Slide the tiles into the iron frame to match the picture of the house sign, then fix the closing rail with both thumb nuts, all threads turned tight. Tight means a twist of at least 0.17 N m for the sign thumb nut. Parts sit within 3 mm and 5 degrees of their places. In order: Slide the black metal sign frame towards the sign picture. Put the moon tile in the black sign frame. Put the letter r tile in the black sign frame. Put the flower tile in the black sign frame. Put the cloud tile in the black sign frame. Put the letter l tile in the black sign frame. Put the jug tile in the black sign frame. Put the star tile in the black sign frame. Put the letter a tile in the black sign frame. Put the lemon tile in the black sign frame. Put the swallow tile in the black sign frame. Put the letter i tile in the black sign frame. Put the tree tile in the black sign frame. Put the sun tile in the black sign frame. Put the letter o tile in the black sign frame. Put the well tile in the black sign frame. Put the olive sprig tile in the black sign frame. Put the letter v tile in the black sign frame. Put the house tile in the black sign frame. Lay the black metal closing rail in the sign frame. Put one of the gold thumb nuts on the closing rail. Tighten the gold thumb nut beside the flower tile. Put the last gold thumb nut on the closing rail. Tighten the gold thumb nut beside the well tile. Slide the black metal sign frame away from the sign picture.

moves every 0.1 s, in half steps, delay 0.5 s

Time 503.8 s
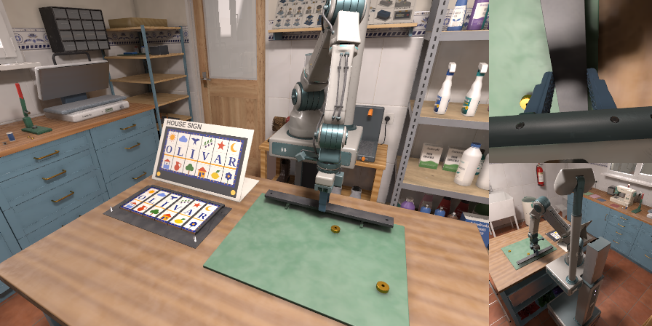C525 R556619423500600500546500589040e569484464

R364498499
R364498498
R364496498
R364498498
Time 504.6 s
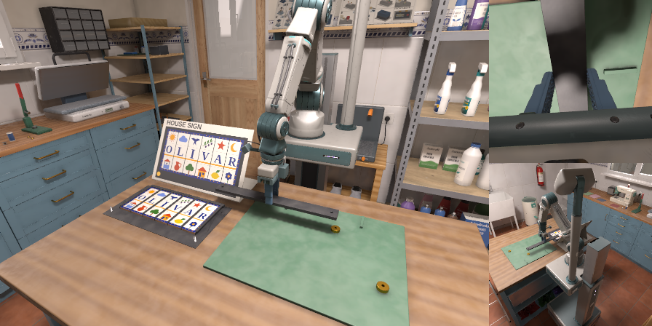C525 R507615422500600500545499589040e542488463

R364496498
R364496498
R366498498
R366498498
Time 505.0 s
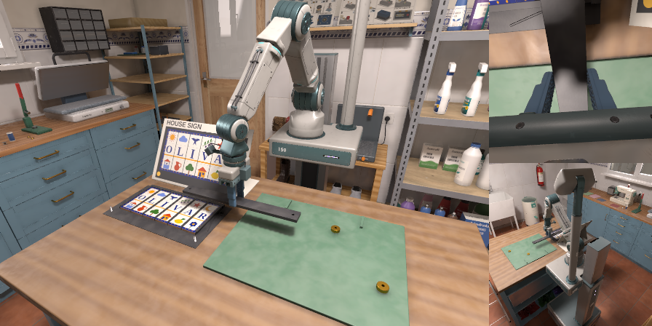C525 R483615421500600501546499589040e527496462

R366498498
R373498499
R384502497
R415516497
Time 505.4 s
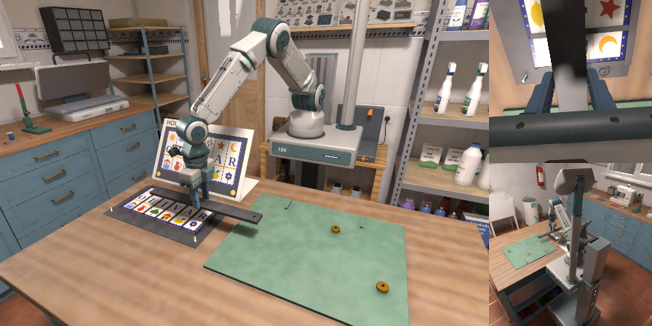C525 R456615420501600501546499589040e512508461

R445532497
R475538498
R492532499
R498520499
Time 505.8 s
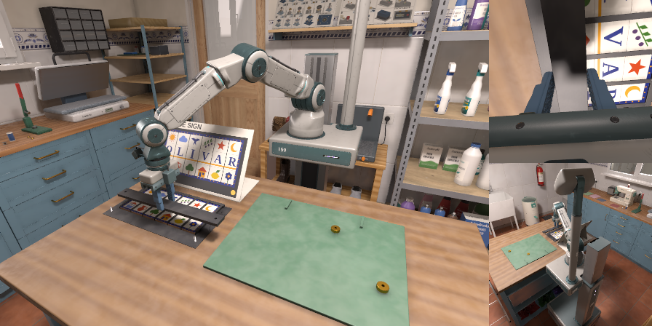C525 R430616420501600501546499589040e497528463

R501510498
hold
hold
hold
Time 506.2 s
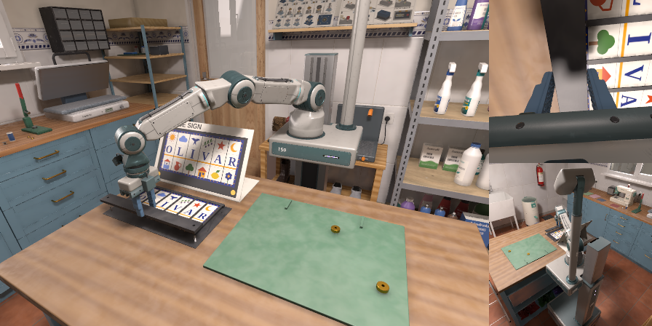C525 R420623419500600501546499589040e491541464

hold
hold
R499500502
R501504503
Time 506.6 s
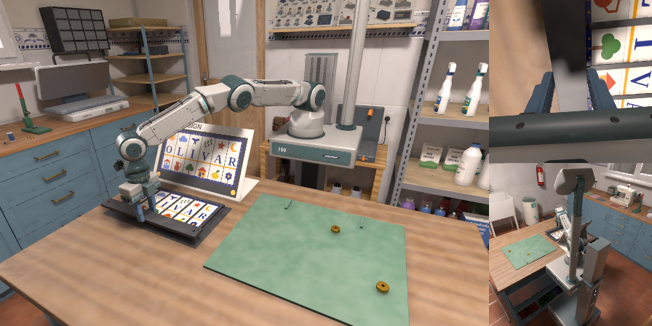C525 R420625419500600500546500589040e491542464

R501508503
R500508500
R500508500
R500508500
R500506500
R500506500
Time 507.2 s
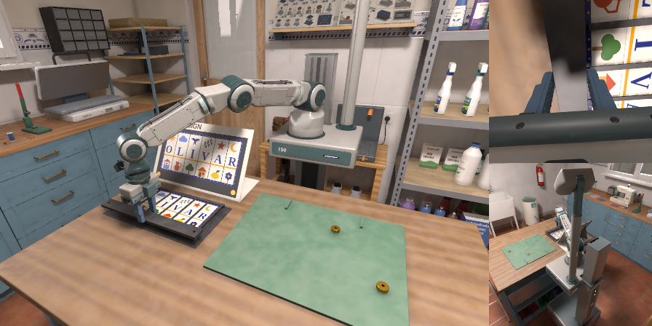C525 R420626419500600500546500589040e491542464

R500508500
R501508503
R502504501
hold
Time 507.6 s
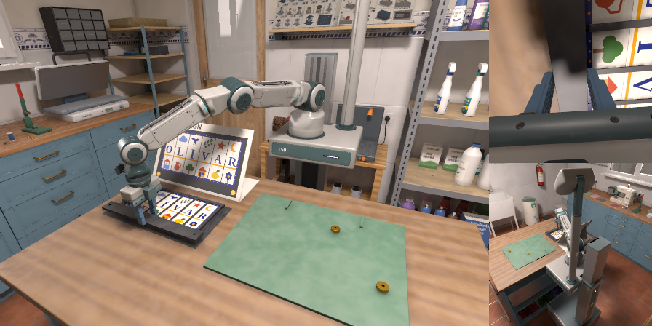C525 R420628419500600500546500589040e491544464

hold
hold
R500500500500500500510
R500500500500500500504
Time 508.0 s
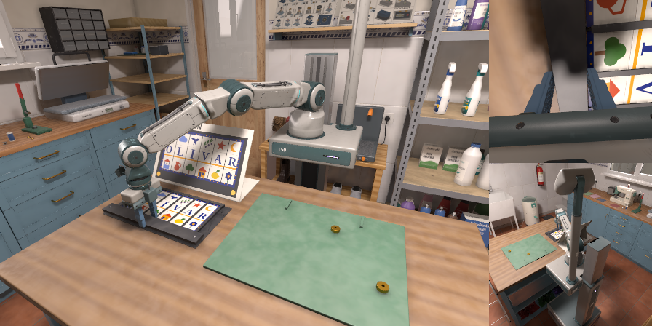C525 R420630419500600500546500589040e491545464

hold
hold
hold
hold
R500496500
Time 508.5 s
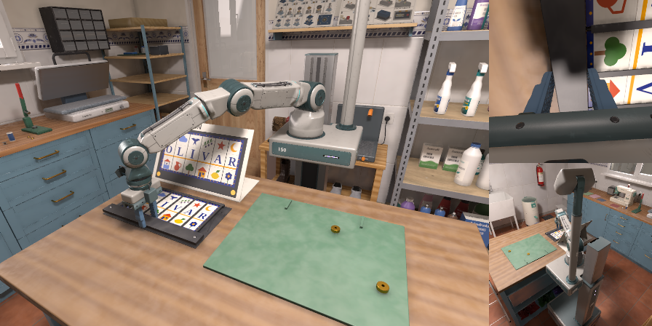C525 R420630419500600500546500589050e491545464

R500482500
R503464499500498500500
R516446494500494500500
R534440486500486500500
R562454472500476500500
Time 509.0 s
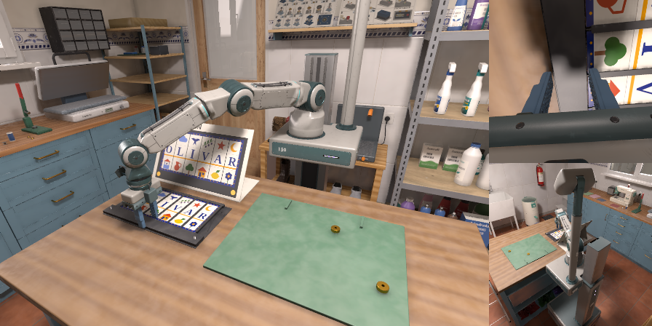C525 R420630419500600500546500589044e491545464

R589476459500466500500
R610492449500456500500
R623496443500452500500
R628498443500450500500
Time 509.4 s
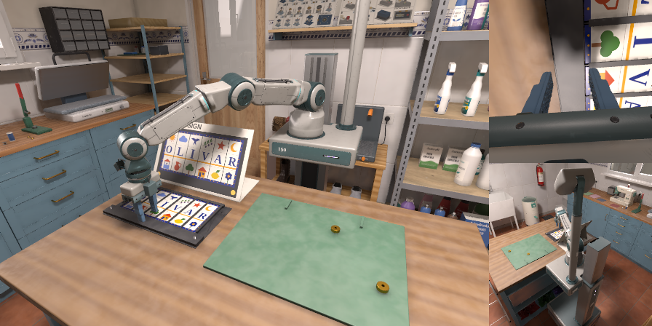C525 R423621418500600500542500591044e493536463

R627500440501450498500
R626500442501450498500
R626500442500450500500
R628498443500450500500
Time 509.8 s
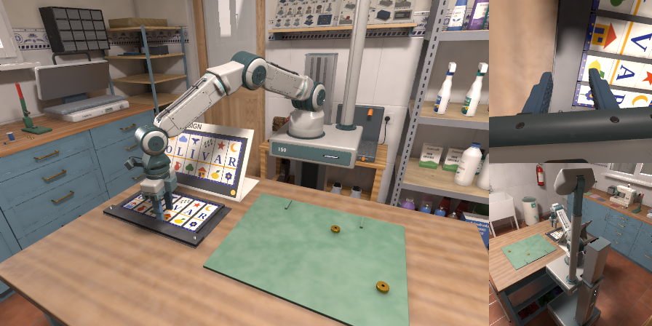C525 R443618409500600500515500599044e505521458

R628498443500450500500e551480482
R626500442500450500500e549486481
R626500442500450500500
R627498440500450500500
